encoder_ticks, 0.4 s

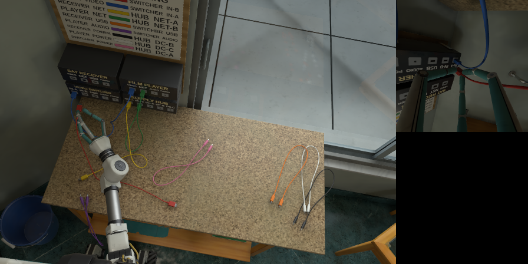R joints 7 -9 -19 73 -63 26 -20, 654 157 176, 73 67 11, -68 70 22, 13, tips 0 -22 200, 8 3 200, -7 5 200. Torso joints 453. Base. Camera 22 -302 1419, 45 -3 -89, 11 -99 8
2128,1947,1835,2876,1326,2347,1820,13,0,-22,200,8,3,200,-7,5,200,453,0,0,2048

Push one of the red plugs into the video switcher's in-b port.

2173,1943,1845,2825,1338,2352,1814,9,0,-22,200,-5,1,196,5,3,196,453,0,0,2048
